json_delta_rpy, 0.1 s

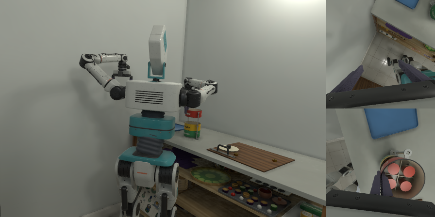R 569 -141 213, 0 0 -100, 56 -83 0, 3. L 331 341 363, 0 0 -100, 0 -100 0, 128. Base. Camera -1365 -388 527, 96 22 -15, 23 -97 6

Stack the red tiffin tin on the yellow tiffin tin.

{"right": {"position": {"x": 0.3, "y": 0.7, "z": -0.5}, "grip": 0.00}}
